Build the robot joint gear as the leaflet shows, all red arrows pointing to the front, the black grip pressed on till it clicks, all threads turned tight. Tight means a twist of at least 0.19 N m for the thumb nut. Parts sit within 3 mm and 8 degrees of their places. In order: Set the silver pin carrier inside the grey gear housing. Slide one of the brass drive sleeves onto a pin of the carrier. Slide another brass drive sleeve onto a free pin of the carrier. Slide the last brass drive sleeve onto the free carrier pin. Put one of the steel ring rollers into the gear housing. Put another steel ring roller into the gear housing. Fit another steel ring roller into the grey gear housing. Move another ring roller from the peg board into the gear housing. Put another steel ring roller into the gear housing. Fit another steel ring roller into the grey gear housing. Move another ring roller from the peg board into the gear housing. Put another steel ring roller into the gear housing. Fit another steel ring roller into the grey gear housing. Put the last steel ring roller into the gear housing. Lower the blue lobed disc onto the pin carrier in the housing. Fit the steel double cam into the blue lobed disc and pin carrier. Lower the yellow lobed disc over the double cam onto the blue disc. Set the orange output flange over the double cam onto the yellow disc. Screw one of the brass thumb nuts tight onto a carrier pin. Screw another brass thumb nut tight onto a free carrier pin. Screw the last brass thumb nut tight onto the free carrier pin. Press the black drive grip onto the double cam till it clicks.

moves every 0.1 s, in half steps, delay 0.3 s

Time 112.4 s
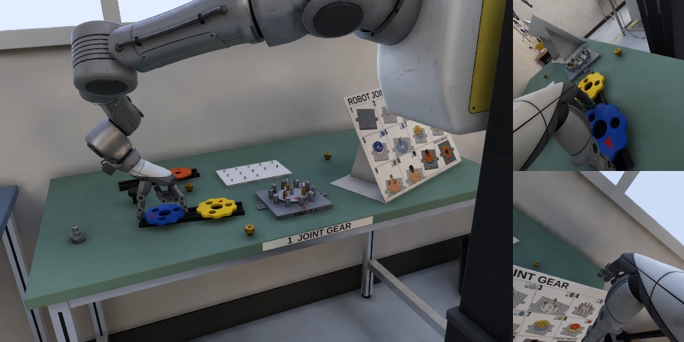C522 R623538565500600500465500594104t509490633i525612635m507613635r489613631e711486503 L432620490500600500403500477068t509507633i517393635m506453581r489457571e435516426

L501496498t500488502m500500497r500500497
L501494498t500488502m500500497r500500497
L501490498t500488502m500500497r500500497
L501484498t500488502m500500497r500499497
L501486498t500488502m500500497r500499497
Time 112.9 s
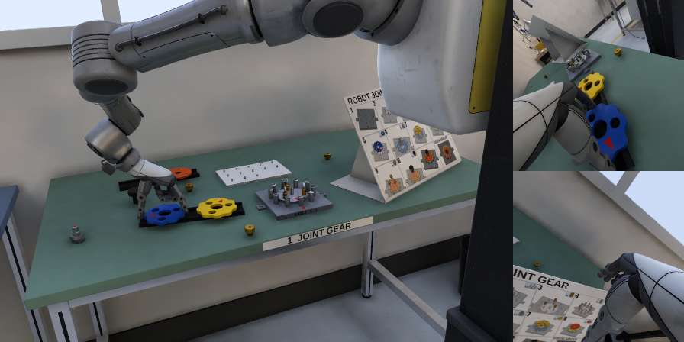C522 R623538565500600500465500594104t509490633i525612635m507613635r489613631e711486503 L432620490500600500403500477067t509506634i517394635m507453576r489457567e435516426

L501492498t500488502m500500497r500499497
Lt500488502m500500497r500499497
Lt500488502m500500497
Lt500488502m500499497r500499499
Lt500488502r500498499
